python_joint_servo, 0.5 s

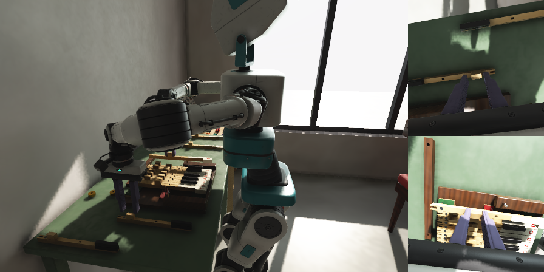R joints 86 16 -89 103 -93 91 -4, 387 -10 106, -1 0 -100, -100 -2 1, 25. L joints 106 66 -121 112 -90 72 -45, 409 331 60, 0 0 -100, 100 1 0, 36. Torso joints 356. Base. Camera 48 871 525, 19 -92 -34, -98 -20 -1
right.servo_j([1.503, 0.280, -1.551, 1.799, -1.627, 1.591, -0.074])
right.gripper.move(0.025)
left.servo_j([1.847, 1.144, -2.114, 1.953, -1.576, 1.260, -0.777])
left.gripper.move(0.036)
torso.move(0.356)
base.move(0.000, 0.000, 0.000)

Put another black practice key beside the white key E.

right.servo_j([1.485, 0.280, -1.565, 1.796, -1.647, 1.573, -0.077])
right.gripper.move(0.015)
left.servo_j([1.837, 1.137, -2.115, 1.947, -1.582, 1.250, -0.775])
